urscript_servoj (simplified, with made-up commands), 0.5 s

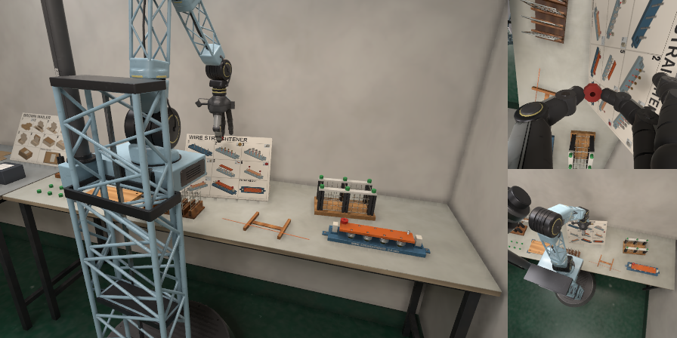R joints -12 2 -16 140 1 38 -22, 440 -23 302, 1 0 -100, 95 30 1, 22, tips 0 -24 175, 30 95 176, 0 22 177, -30 94 177. Torso joints 576. Base. Camera -694 -687 653, 85 38 -36, 41 -91 2
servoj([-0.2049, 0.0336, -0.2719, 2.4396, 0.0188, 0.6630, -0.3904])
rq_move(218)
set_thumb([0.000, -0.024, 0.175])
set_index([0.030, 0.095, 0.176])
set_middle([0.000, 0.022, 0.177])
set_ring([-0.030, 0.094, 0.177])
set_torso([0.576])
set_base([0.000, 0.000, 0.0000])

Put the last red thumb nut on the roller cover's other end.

servoj([-0.0047, 0.0964, -0.4036, 2.3719, 0.0638, 0.6751, -0.7550])
rq_move(242)
set_thumb([0.000, -0.014, 0.172])
set_middle([0.000, 0.005, 0.172])
set_ring([-0.030, 0.095, 0.176])
set_base([0.000, 0.000, 0.0004])
